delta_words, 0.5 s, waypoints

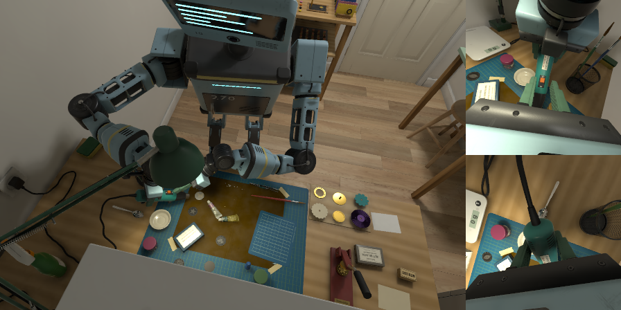R -279 873 404, -33 94 -11, -35 -1 94, 45. L -179 854 440, -82 50 -29, -34 0 94, 28. Base. Camera 1760, 3 83 56, 100 -3 0

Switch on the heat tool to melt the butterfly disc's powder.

R up 1 tipaway 0 close 10 L left 26 down 16 near 10 tipaway 1 B500500500
